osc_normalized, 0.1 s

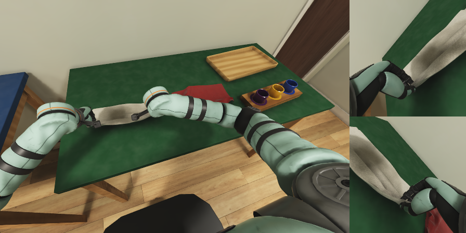R 520 -81 43, 2 0 -100, 100 -7 2, 0, tips 13 32 104, 19 43 105, 3 44 105. L 534 155 41, 2 0 -100, -100 6 -2, 0, tips 13 -32 104, 17 -45 105, 3 -45 104. Base. Camera 149 -26 531, 54 -23 -81, -32 -94 5

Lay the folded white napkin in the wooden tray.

[0.026, 0.001, 0.033, 0.002, -0.015, 0.007, 1.00, -0.001, 0.007, -0.001, 0.000, 0.000, 0.000, 0.000, 0.000, 0.000, 0.029, 0.003, 0.036, 0.002, -0.015, 0.007, 1.00, 0.000, 0.000, 0.000, 0.000, 0.000, 0.000, 0.000, 0.000, 0.000, 0.000, 0.000, 0.000]
